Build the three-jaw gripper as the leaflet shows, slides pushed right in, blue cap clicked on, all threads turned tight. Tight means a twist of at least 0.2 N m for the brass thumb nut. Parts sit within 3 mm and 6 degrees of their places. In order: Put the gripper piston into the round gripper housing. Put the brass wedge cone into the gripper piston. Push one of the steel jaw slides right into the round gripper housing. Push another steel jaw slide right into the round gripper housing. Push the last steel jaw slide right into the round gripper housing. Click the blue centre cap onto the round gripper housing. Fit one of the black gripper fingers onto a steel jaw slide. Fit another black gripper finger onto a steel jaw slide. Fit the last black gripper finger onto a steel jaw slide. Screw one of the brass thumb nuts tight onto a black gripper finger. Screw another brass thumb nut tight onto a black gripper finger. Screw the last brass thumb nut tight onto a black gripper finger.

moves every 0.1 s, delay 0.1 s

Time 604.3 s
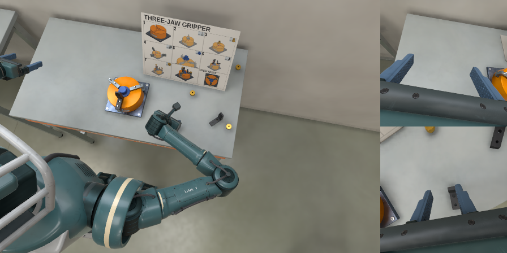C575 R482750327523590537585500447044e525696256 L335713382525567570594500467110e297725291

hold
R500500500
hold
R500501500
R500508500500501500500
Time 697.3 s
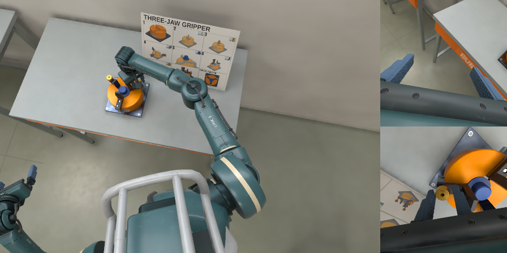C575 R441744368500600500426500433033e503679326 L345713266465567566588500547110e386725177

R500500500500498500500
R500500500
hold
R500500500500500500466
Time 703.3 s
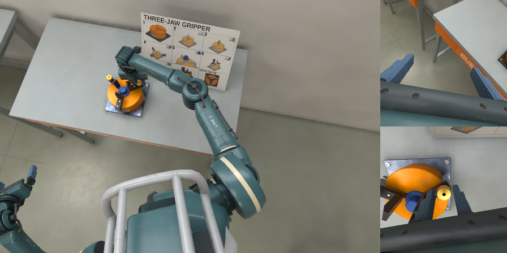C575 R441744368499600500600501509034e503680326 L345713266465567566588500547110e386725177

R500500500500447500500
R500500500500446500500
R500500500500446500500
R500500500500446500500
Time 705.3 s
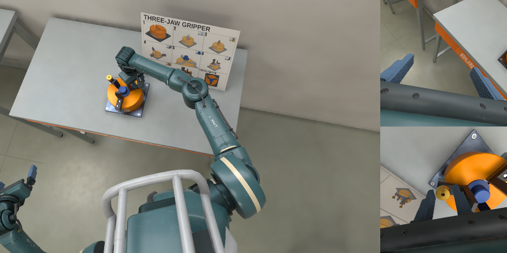C575 R441744368499600501431500428034e504680327 L345713266465567566588500547110e386725177

hold
hold
R500500500500500500466
hold
hold
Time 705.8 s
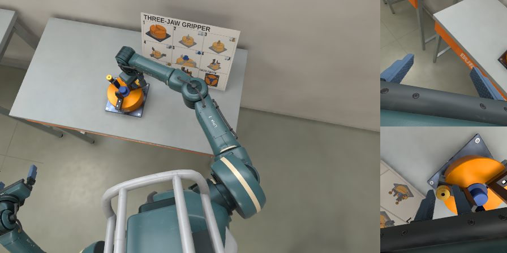C575 R441744368499600500434499425032e503680327 L345713266465567566588500547110e386725177

hold
hold
hold
R500500500500512500500
R500500500500532500500
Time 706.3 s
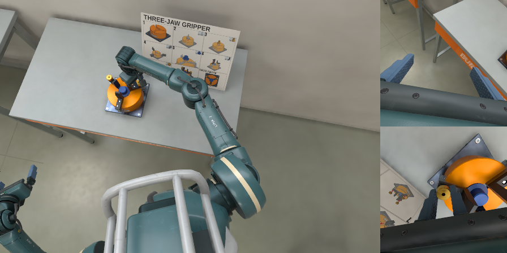C575 R441744368499600500434500425025e503680327 L345713266465567566588500547110e386725177

R499500500500548500500
R499500500500553500500
R499500500500554500500
R499500499500553500500
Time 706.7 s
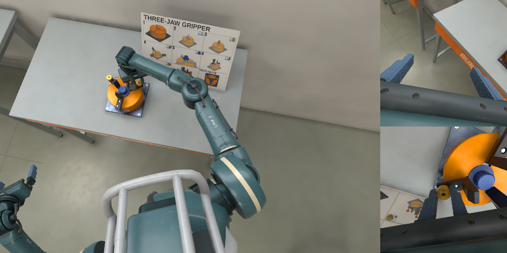C575 R441744368499600500403499475025e503680327 L345713266465567566588500547110e386725177

R499500499500554500500
R499500499500554500500
R499501500500554500500
R499501500500553501500
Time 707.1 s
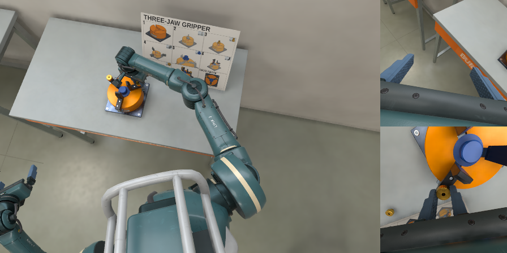C575 R441744368500600501414500551025e503680327 L345713266465567566588500547110e386725177

R499501499500554501500
R499500499500554501500
R499500499500554500500
R499500500500553500500
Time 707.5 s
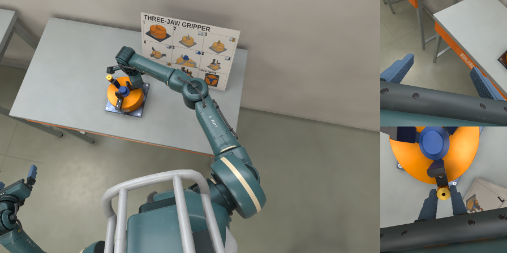C575 R441744368500600501475499597025e504680327 L345713266465567566588500547110e386725177

R499500500500553501500
R499500500500554501500
R499500500500554500500
R499500500500554500500
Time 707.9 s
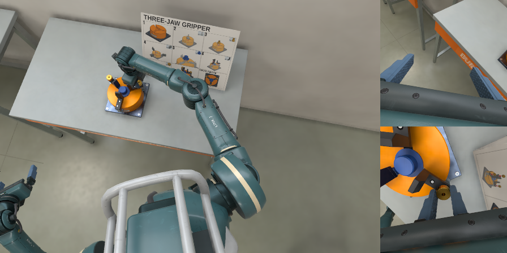C575 R441744368500600501550500587025e504680327 L345713266465567566588500547110e386725177

R499500500500554501500
R499500500500554501500
R499500500500554500500
R499500500500554500500
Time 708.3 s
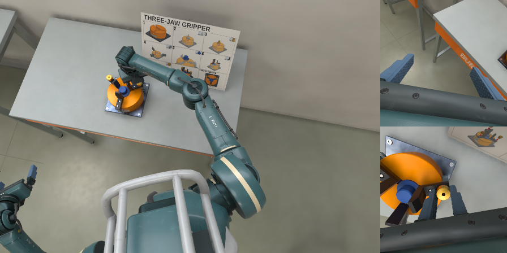C575 R441744368500600500596500526025e503680326 L345713266465567566588500547110e386725177

R499500500500554500500
R499500500500554500500
R500500500500554500500
R500500500500554500500
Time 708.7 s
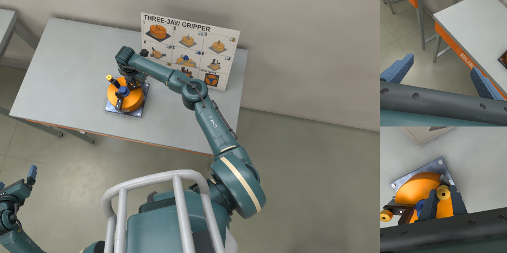C575 R441744368500600500587500451025e503681326 L345713266465567566588500547110e386725177

R500500500500553500500
R500500500500553500500
R500500500500554500500
R500500500500554500500
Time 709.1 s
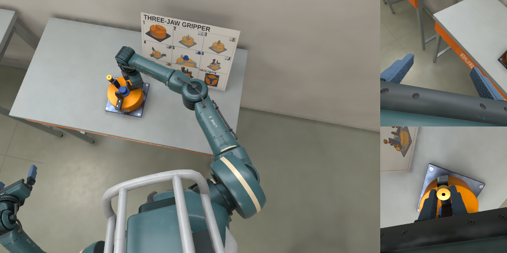C575 R441744368499600500527500404025e503681326 L345713266465567566588500547110e386725177

R500500500500543500500
R500500500500521500500
R500500500500506500500
hold
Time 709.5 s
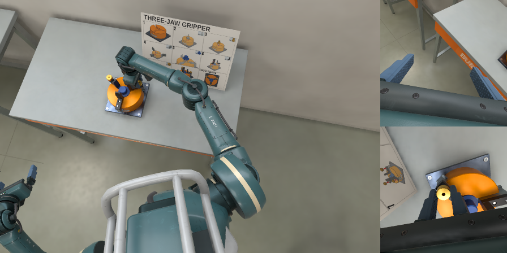C575 R441744368499600500470500405025e503681326 L345713266465567566588500547110e386725177

hold
R500500500500500500510
R500500500500500500509
hold
